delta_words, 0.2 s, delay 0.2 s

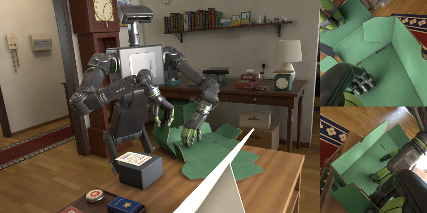R -21 366 1088, -12 96 -27, 82 25 52, 0, tips 16 38 124, 22 51 126, 4 51 125, -12 50 122, -27 48 109. L 113 471 1148, -1 100 0, 82 1 57, 62, tips 15 -8 124, 21 -84 125, 4 -84 125, -12 -85 122, -27 -84 110. Base. Camera 490, -2 25 97, 100 7 0

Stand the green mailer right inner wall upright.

R left 5 near 4 tipaway 0t500499500i500501500m500501500r500501500l500501500 L right 0 open 16t500507500i500492500m500490500r500492500l500493498 B500500500
